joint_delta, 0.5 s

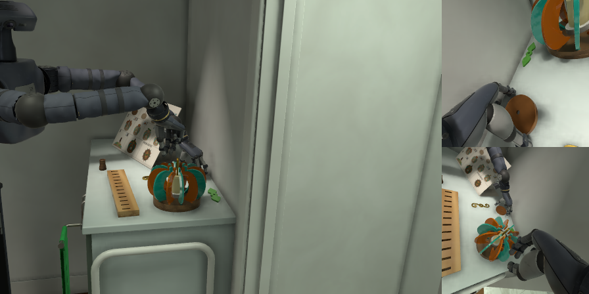R joints 92 31 -85 62 113 -68 -43, 661 -139 1181, 0 0 -100, 34 94 0, 12, tips 15 33 124, 24 61 126, 6 60 125, -10 41 66, -21 39 60. L joints 90 39 -122 71 89 -23 18, 676 255 968, 0 0 -100, -94 35 0, 96, tips 15 12 123, 24 -105 125, 6 -107 125, -10 -40 66, -22 -39 59. Torso joints 828. Base. Camera 961 -1422 1592, -9 95 -28, 99 11 5

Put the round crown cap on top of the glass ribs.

R500500500500500500500501t500500500i500500500m500499500r500500499l500500500 L490498506491507504483481t500483502i500512501m500512500r500500500l500500500 B500500500
